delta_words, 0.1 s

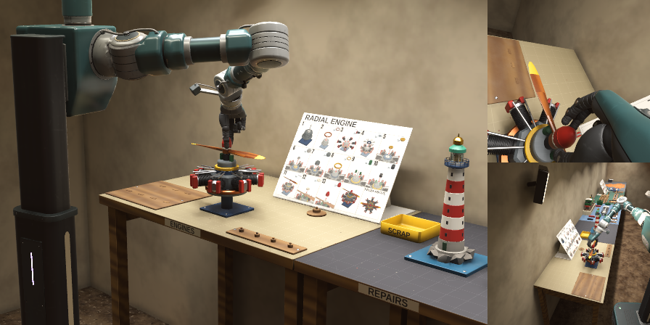R -48 420 2143, 0 100 -1, 5 1 100, 34, tips 15 23 124, 23 72 125, 6 71 125, -10 40 66, -22 39 60. Base. Camera 1433, 0 22 98, 100 0 0

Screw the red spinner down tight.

R right 0 cw 8 close 8t500504500i500497500m500496500r499500500l500500500
